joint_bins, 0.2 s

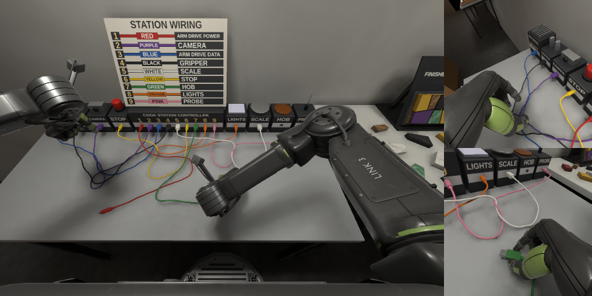R joints 81 4 -120 112 -138 101 2, 401 -9 849, 35 24 -91, 57 -82 0, 5, tips 16 33 124, 16 61 126, 7 45 62, -10 43 56, -22 42 51. L joints 102 70 -104 116 -127 97 -43, 476 415 1029, 35 -4 -94, -7 -100 2, 15, tips 14 -25 124, 15 -68 126, 6 -43 74, -10 -40 66, -21 -40 59. Torso joints 450. Base. Head 0 51. Camera 99 3 1413, 62 0 -78, 0 -100 0

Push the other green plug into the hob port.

129 128 129 129 129 129 128 0 128 128 128 128 128 128 128 128 128 128 128 128 128 128 128 128 128 128 128 128 128 128 41 128 128 128 128 128 128 128 128 128 128 128 128 128 128 128 128 128 128 128 128 128
